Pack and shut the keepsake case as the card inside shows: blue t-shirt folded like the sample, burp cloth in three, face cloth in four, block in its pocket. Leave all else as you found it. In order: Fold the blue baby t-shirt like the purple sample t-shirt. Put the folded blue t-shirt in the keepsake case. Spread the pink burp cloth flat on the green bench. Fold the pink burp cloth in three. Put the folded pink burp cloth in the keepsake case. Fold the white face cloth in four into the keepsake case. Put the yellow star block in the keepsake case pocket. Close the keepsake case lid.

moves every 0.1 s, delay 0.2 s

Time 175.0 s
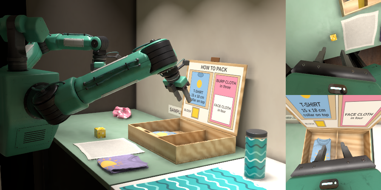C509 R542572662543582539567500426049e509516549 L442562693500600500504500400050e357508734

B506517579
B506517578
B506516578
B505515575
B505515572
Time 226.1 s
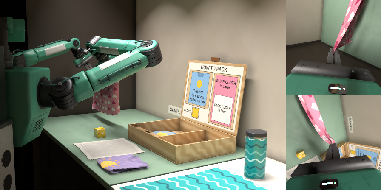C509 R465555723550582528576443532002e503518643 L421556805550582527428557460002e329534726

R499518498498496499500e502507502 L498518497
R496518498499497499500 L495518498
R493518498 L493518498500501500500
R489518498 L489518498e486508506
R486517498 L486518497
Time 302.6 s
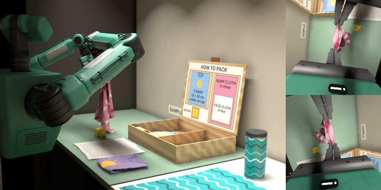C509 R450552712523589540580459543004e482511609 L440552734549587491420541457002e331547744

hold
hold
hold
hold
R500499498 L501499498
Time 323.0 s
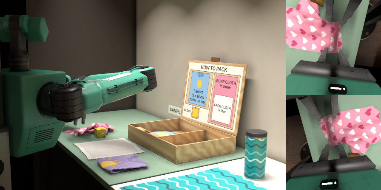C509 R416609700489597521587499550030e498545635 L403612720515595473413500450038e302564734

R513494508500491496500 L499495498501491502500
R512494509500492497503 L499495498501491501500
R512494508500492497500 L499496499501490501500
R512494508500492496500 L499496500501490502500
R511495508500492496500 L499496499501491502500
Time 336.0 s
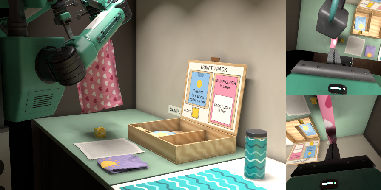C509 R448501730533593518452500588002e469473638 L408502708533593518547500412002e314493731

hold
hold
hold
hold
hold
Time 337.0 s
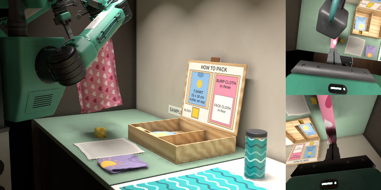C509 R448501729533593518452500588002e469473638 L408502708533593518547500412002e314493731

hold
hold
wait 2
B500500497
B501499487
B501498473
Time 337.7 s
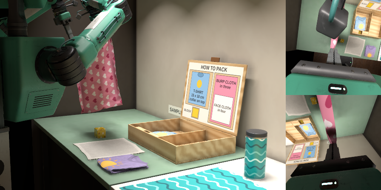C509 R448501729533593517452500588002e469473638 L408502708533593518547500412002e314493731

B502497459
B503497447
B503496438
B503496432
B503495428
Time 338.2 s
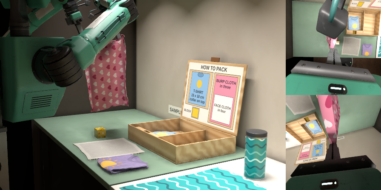C509 R469501717535593513465500594002e476473626 L427502701535593513534500406002e333492737

B503495427
B503495430
B503496436
B503497444
B502497455
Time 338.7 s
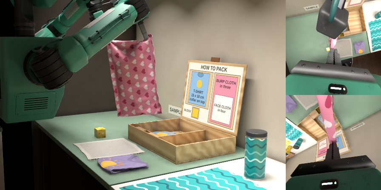C509 R503501685537593503492500600002e486473596 L458502681537593503508500400002e377492741

B501498468
B501499482
hold
hold
hold
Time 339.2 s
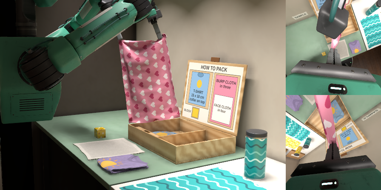C509 R516501667537593498504500600002e487473578 L471502669537593498495500400002e402493738

hold
hold
hold
hold
hold
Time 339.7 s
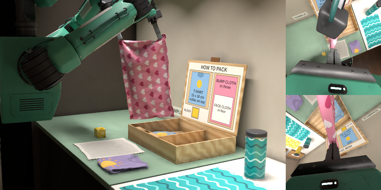C509 R516501667537593498504500600002e488473578 L471502670537593498495500400002e402493738

hold
hold
R499499498
hold
hold
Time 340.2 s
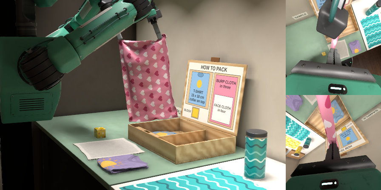C509 R516501667537593498504500600002e488473578 L471502670537593498495500400002e402493738

hold
hold
hold
hold
hold
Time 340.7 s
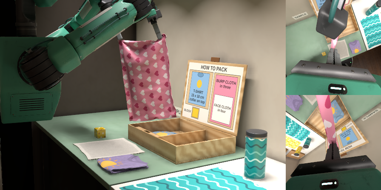C509 R516501667537593498504500600002e487473578 L471502670537593498495500400002e402493738

hold
hold
hold
hold
hold
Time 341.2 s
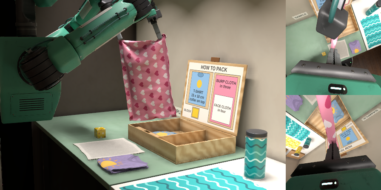C509 R516501667537593498504500600002e487473578 L471502670537593498495500400002e402493738

hold
hold
hold
hold
hold
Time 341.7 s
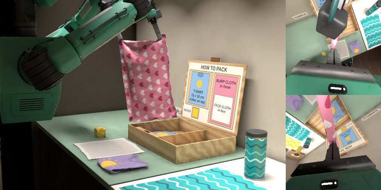C509 R516501667537593498504500600002e488473578 L471502670537593498495500400002e402493738

hold
hold
hold
hold
hold
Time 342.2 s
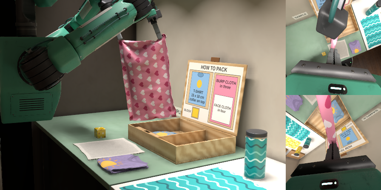C509 R516501667537593498504500600002e488473578 L471502670537593498495500400002e402493738

hold
hold
hold
hold
hold
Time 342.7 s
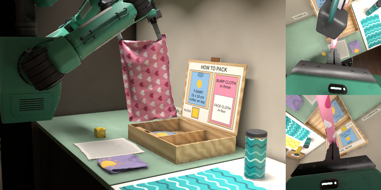C509 R516501667537593498504500600002e488473578 L471502670537593498495500400002e402493738

hold
hold
hold
hold
hold
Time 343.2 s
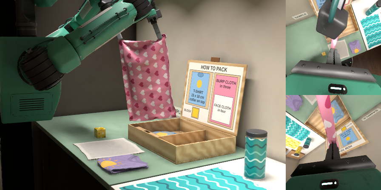C509 R516501667537593498504500600002e488473578 L471502670537593498495500400002e402493738

hold
hold
hold
hold
hold
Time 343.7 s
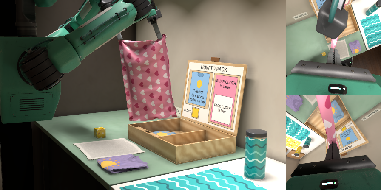C509 R516501667537593498504500600002e488473578 L471502670537593498495500400002e402493738

hold
hold
hold
hold
hold
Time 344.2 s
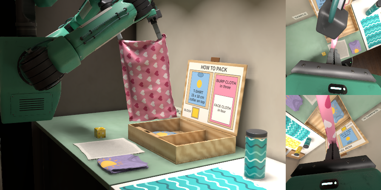C509 R516501667537593498504500600002e488473578 L471502670537593498495500400002e402493738

hold
hold
hold
hold
hold
hold
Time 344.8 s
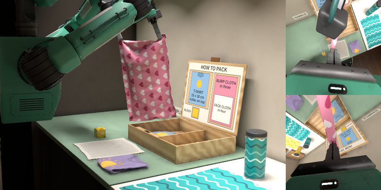C509 R516501667537593498504500600002e488473578 L471502670537593498495500400002e402493738

hold
hold
R502499496501499500500 L502499496500499500500
R506499495502498500500 L505499493499497500500
R509499493502497500500 L508498490499497500500
R510500492502497501500 L509498488499497500500
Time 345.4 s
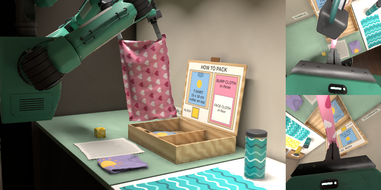C509 R516501667537593499504500600002e488473577 L471502669537593498496500400002e402492737

R511499491502497501500 L510498487498497501500
R512499491502497500500 L512499485498497501500
R515499489503496500500 L515499483498496500500
R518500487503494501500 L517498480497495500500
R521500485504494502500 L521497476496494500500
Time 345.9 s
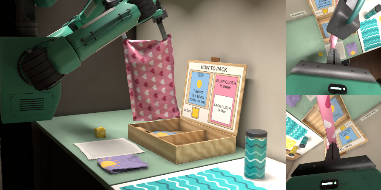C509 R522501664537593504498496600002e492474572 L477502664536593498502496400002e409490733

R524500483504494502500 L525497474496494500500
R526500482504493502500 L527498472496494500500e525492479
R527500481504493502500 L528498470495494500500
R527500481504494502500 L529497469495494500500
R526500481504494501500 L529497469496494500500
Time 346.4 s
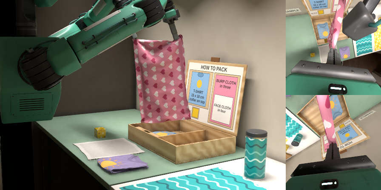C509 R535502656533593515486489599002e499478561 L490501651536593495513490401002e422486724

R525501481504494501500 L527498471496494500500
R523500482504494502500 L526498472496494500500
R521499483503494502500 L524498474496494499500e520496476
R521500484503495501500 L523498475497495499500e518496476
R520500484503495501500 L522498475497496499500e518498475
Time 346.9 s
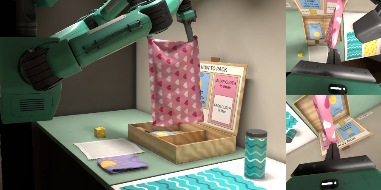C509 R548503647528593524476482596002e504483550 L504500637535593492524483404002e435484710

R520500483502495502500 L523498475497496499500e518499474
R520501483502495502500 L523498476497496499500e517500474
R519501484502495501500 L522499477497496499500e516500474
R516501485502496501500 L520499478497495499500
R514500487502496502500 L517498480497495499500
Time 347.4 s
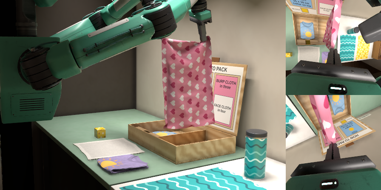C509 R560503638522592531468477592002e507487544 L517500623537592490532477408002e445481696

R512500489502495502500 L514499483497496499500
R510500491502495501500 L512499486497496500500
R508500492502497501500 L509499489498497500500
R506500493501498501500 L507499491
R505500494 L506499492499499500500
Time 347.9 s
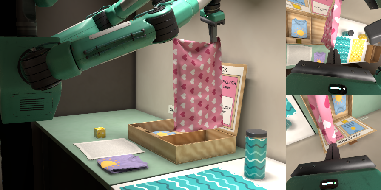C509 R569504630515592537460472587002e508490542 L528500612538592488540472413002e451481684

R504500495500499500500 L506499492499498500500
R504500496500498500500 L506500493
R504500496 L505500493499499500500
R503501497500499501500 L504500495499499500500
R501501497500498501500 L503500496499499499500
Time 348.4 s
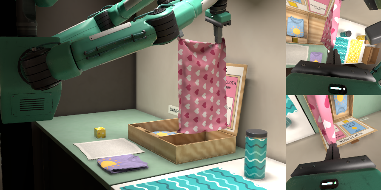C509 R574505626513591539457470585002e509491542 L533500606538592488543471415002e453482677

R500500498 L501500498499499499500
R499500499500499500500 L500500499499498500500
hold
hold
hold
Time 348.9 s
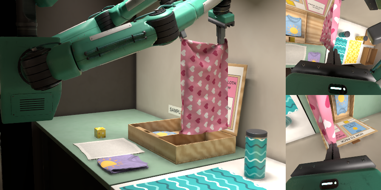C509 R576505624510591539455469584002e509492543 L536501604539591487545469416002e454482674

hold
hold
R497499502 L497498502
R497499503 L497498503
hold
